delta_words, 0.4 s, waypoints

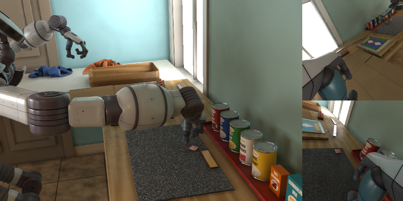R 123 603 1132, -14 98 12, 58 -1 81, 19, tips 24 30 133, 25 86 136, 8 54 93. L -467 420 1894, -3 98 -17, -99 0 17, 19, tips 25 -31 133, 25 -86 135, 9 -54 93. Camera 641, -2 35 94, 100 6 0

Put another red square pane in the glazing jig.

R right 10 down 23 near 13 cw 2 open 1t500500500i500500500m500500500 L left 1 open 1m499500499
